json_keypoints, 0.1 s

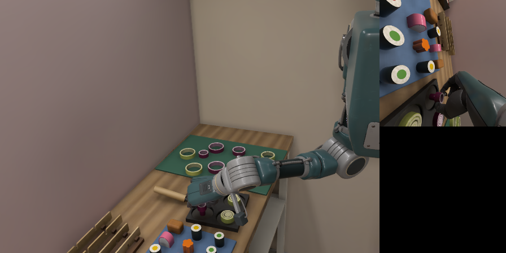R 452 -51 43, 25 -52 -82, 91 42 2, 13, tips 15 27 125, 15 66 125, 6 43 72, -10 40 64, -21 39 58. Base. Camera 149 622 660, 38 -82 -43, -92 -38 -9
{"arm": {"points": [421.4, 10.7, 141.6, 436.5, -58.4, 43.2, 466.6, -44.5, 43.7], "thumb": [15.1, 26.6, 124.7], "index": [15.4, 66.1, 125.3], "middle": [6.4, 43.5, 72.0], "ring": [-9.7, 40.0, 64.5], "little": [-20.9, 39.0, 58.1]}, "base": [0.0, 0.0, 0.000]}

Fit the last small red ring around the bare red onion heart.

{"arm": {"points": [421.2, 10.3, 130.2, 437.9, -58.1, 31.8, 465.3, -45.4, 32.3], "thumb": [15.1, 28.6, 124.4], "index": [15.5, 64.1, 124.8], "middle": [6.3, 43.3, 72.4], "ring": [-9.8, 40.1, 64.4], "little": [-21.4, 39.0, 58.6]}, "base": [0.0, -0.1, 0.000]}
